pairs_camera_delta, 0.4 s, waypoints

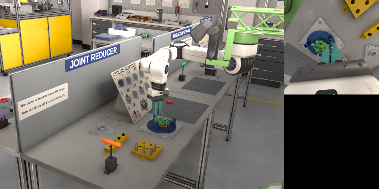R 72 84 1437, -5 93 36, -86 14 -49, 10. Base. Camera 1570, 4 -93 -36

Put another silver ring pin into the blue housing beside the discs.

position x=+7 y=+9 z=+38 rotation rx=+0.2 ry=+0.1 rz=-0.2 grip=-10 | base forward=+0 left=+0 turn_left=+0.0
